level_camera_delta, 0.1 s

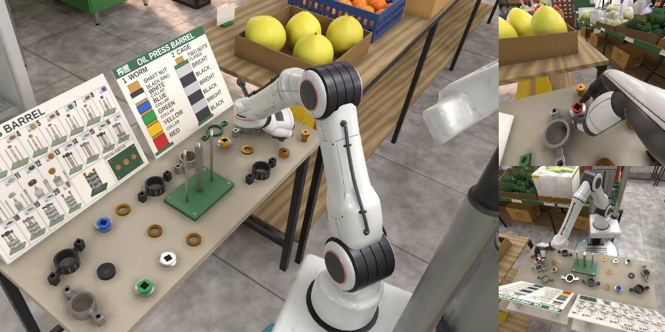R 113 934 1237, -19 82 54, 94 0 33, 19, tips 21 39 176, 22 97 178, 9 61 97, -14 57 87, -30 57 78. Base. Camera 959, 4 67 74, 100 -6 0

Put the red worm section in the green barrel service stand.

R500499500500500500485t501516496i502484496m500500496r499501496l500501497 B500500500
